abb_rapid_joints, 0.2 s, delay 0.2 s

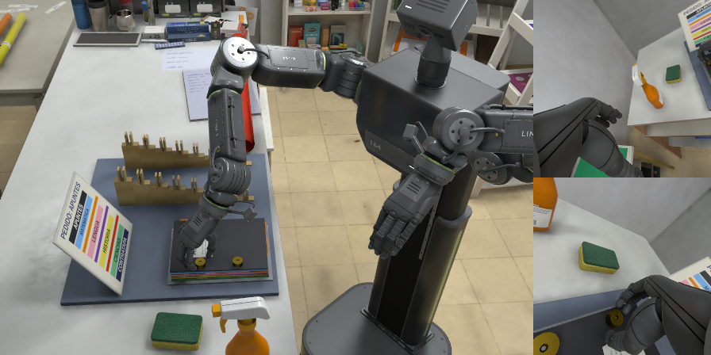R joints 110 29 -124 92 68 -50 77, 619 -119 65, 0 0 -100, 100 0 0, 32, tips 12 17 104, 20 62 105, 5 62 105, -8 34 53, -18 33 48. L joints -10 130 38 121 106 -64 55, 444 222 306, 0 0 -100, -100 0 0, 81, tips 13 10 103, 18 -89 104, 3 -90 105, -11 -90 102, -24 -88 86. Torso joints 803. Base. Camera 1038 564 990, -50 -56 -66, -75 66 1
T_ROB_R: MoveAbsJ [109.8,28.6,-124.2,92.3,67.8,-49.9,77.0], vmax, fine, tool0;
T_ROB_R: g_MoveTo 31.9;
T_ROB_R: Set_thumb [12.4,17.3,103.8];
T_ROB_R: Set_index [20.0,61.9,104.8];
T_ROB_R: Set_middle [4.9,61.8,105.1];
T_ROB_R: Set_ring [-8.1,34.1,52.7];
T_ROB_R: Set_little [-17.9,33.2,48.1];
T_ROB_L: MoveAbsJ [-10.3,129.7,38.2,120.9,105.5,-63.8,55.0], vmax, fine, tool0;
T_ROB_L: g_MoveTo 80.6;
T_ROB_L: Set_thumb [12.6,10.3,103.3];
T_ROB_L: Set_index [17.8,-89.0,104.3];
T_ROB_L: Set_middle [3.4,-89.5,105.2];
T_ROB_L: Set_ring [-10.6,-90.1,102.1];
T_ROB_L: Set_little [-23.7,-87.9,85.7];
Set_torso [802.7];
Set_base [0.0,0.0,0.0];

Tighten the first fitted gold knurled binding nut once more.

T_ROB_R: MoveAbsJ [115.6,30.1,-121.6,97.8,71.9,-55.2,76.5], vmax, fine, tool0;
T_ROB_R: g_MoveTo 33.2;
T_ROB_R: Set_thumb [12.6,16.6,103.8];
T_ROB_R: Set_index [19.9,62.4,104.8];
T_ROB_R: Set_middle [4.9,62.2,105.1];
T_ROB_R: Set_ring [-8.1,34.1,54.6];
T_ROB_R: Set_little [-18.0,33.1,49.4];
T_ROB_L: MoveAbsJ [-10.2,129.7,38.2,121.0,105.5,-63.9,55.0], vmax, fine, tool0;
